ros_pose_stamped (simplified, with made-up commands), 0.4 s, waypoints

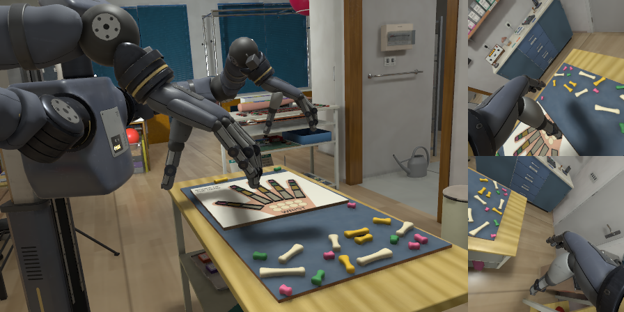R 396 -435 319, 0 0 -100, 100 0 0, 96, tips 15 -12 123, 21 106 124, 4 106 125, -13 107 122, -28 104 102. L 560 22 305, 0 0 -100, -100 0 0, 96, tips 15 12 123, 21 -106 124, 4 -106 125, -13 -107 122, -28 -104 102. Base. Camera 453 -927 463, -4 97 -23, 100 3 -8
right_pose: {position: {x: 0.3962, y: -0.4351, z: 0.3187}, orientation: {x: -0.707, y: -0.707, z: -0.001, w: 0.001}}
right_gripper: {position: 0.0960}
right_thumb: {thumb_x: 0.0149, thumb_y: -0.0120, thumb_z: 0.1231}
right_index: {index_x: 0.0211, index_y: 0.1057, index_z: 0.1242}
right_middle: {middle_x: 0.0039, middle_y: 0.1063, middle_z: 0.1253}
right_ring: {ring_x: -0.0125, ring_y: 0.1067, ring_z: 0.1216}
right_little: {little_x: -0.0282, little_y: 0.1044, little_z: 0.1022}
left_pose: {position: {x: 0.5597, y: 0.0219, z: 0.3045}, orientation: {x: 0.707, y: -0.707, z: -0.001, w: 0.000}}
left_gripper: {position: 0.0960}
left_thumb: {thumb_x: 0.0151, thumb_y: 0.0120, thumb_z: 0.1231}
left_index: {index_x: 0.0211, index_y: -0.1057, index_z: 0.1242}
left_middle: {middle_x: 0.0040, middle_y: -0.1062, middle_z: 0.1253}
left_ring: {ring_x: -0.0125, ring_y: -0.1069, ring_z: 0.1216}
left_little: {little_x: -0.0281, little_y: -0.1044, little_z: 0.1022}
base: {forward: 0.0000, left: 0.0000, turn_left: 0.000}

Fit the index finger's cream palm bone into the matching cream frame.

right_pose: {position: {x: 0.3965, y: -0.4344, z: 0.3189}, orientation: {x: -0.707, y: -0.707, z: 0.000, w: 0.000}}
left_pose: {position: {x: 0.5596, y: 0.0235, z: 0.3038}, orientation: {x: 0.707, y: -0.707, z: 0.000, w: 0.000}}
base: {forward: 0.0002, left: 0.0000, turn_left: -0.101}
